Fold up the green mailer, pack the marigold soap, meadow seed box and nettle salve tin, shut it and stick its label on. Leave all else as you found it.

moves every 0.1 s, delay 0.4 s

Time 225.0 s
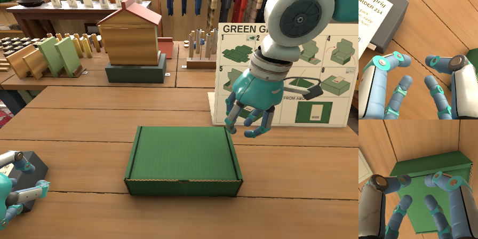C543 R536565313494600503417497444030t500478623i521500623m500521623r478500623e599482284 L436567279487574566514435575030t500522623i522500623m500479623r478500623e372516240 E500542

L457508495515513521500
L471506502509508513500
L490502501503503505500
hold
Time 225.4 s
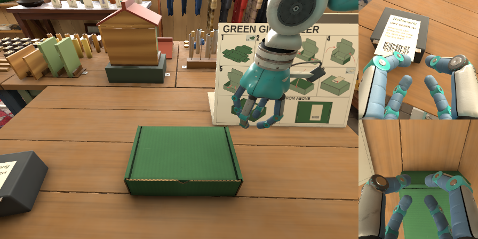C543 R541564317500600500428500431030t500478623i521500623m500521623r478500623e598479285 L420568263482551584550431552030t500522623i522500623m500479623r478500623e364512226 E500542

hold
hold
hold
hold
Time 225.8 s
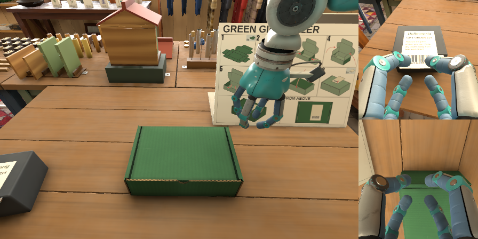C543 R541564317500600500428500431030t500478623i521500623m500521623r478500623e598479285 L410570263484537591565435538030t500522623i522500623m500479623r478500623e360507223 E500542

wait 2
L499512503510500501500
R500498499 L499523506517501503500
L499519510513501502500
L498510514505500501500
L497504517e503501511
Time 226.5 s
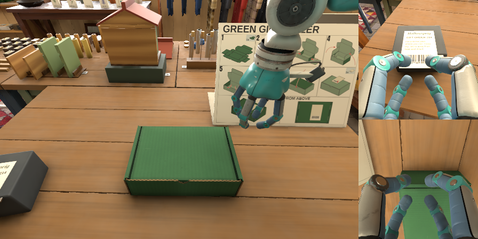C543 R541564317500600500428500431030t500478623i521500623m500521623r478500623e598479285 L410570263483538591565435539030t500522623i522500623m500479623r478500623e361507223 E500542

L497502516
L498500510
L499499503
hold
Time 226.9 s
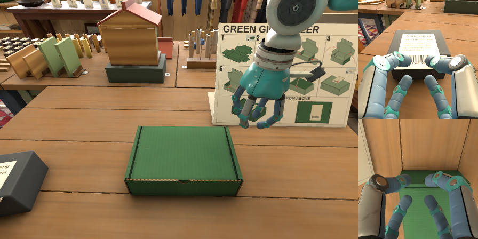C543 R541564316500600500428500431030t500478623i521500623m500521623r478500623e598479285 L410577268483521596567431527030t500522623i522500623m500479623r478500623e366516223 E500542

R500499499
Lt500497500i497500500m500504500r505500500
Lt500496500i496500500m500505500
Lt500496500i496500500m500505500r506500500
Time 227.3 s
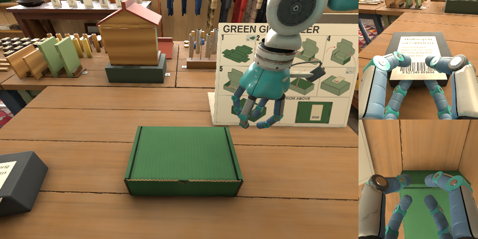C543 R541564317500600500428500431030t500478623i521500623m500521623r478500623e598479285 L409578273483521596567431527030t500522623i522500623m500479623r478500623e366515226 E500542

Lt500496500i496500500m500505500r506500500
Lt500496500i496500500m500505500r506500500
Lt500496500i495500500m500505500r506500499
Lt500496500i495500500m500505500r506500499
